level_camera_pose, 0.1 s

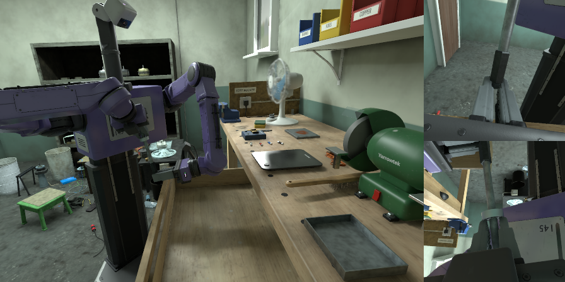R -241 183 706, 4 65 76, -97 21 -12, 17. L -209 344 702, -98 18 -5, -4 4 100, 10. Camera 501, -1 30 95, 100 4 0
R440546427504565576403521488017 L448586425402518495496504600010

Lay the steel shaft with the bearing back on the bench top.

R440549427505567574403520488017 L447584425401516495496504600000
